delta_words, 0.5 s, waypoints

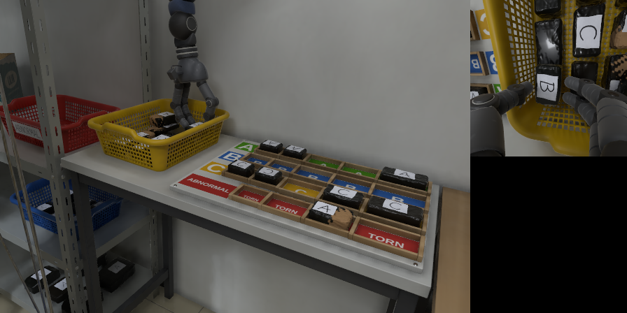R -93 329 1026, 17 98 -13, -79 22 57, 53, tips 0 -39 177, 15 37 178, -15 37 178. Base. Camera 398, 2 39 92, 100 -5 0

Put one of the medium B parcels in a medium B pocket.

R left 2 down 11 tipaway 2 tipleft 3 close 1t500499500i500500500m500500500 B500500500
